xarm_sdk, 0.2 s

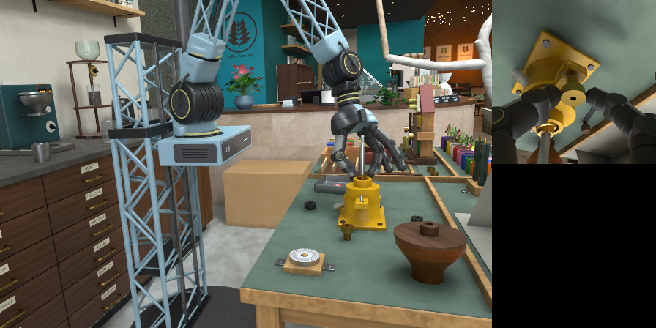R 569 -125 109, 19 -25 -95, 88 47 5, 26, tips 0 -27 176, 30 95 176, 0 23 178, -30 94 176. Camera 544 -1109 349, -28 94 -21, 96 27 -6
arm.set_servo_cartesian([569.5, -124.9, 108.6, 176.9, 18.0, 117.3])
arm.set_gripper_position(148)
arm.move_thumb(0.0, -26.8, 175.7)
arm.move_index(30.3, 95.1, 175.8)
arm.move_middle(0.0, 23.0, 178.0)
arm.move_ring(-30.3, 94.1, 175.9)

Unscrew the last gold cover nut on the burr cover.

arm.set_servo_cartesian([570.2, -124.7, 108.0, 177.4, 17.9, 93.6])
arm.set_gripper_position(190)
arm.move_thumb(0.0, -30.0, 175.7)
arm.move_index(30.3, 97.1, 174.8)
arm.move_middle(0.0, 26.6, 178.0)
arm.move_ring(-30.3, 96.1, 174.9)
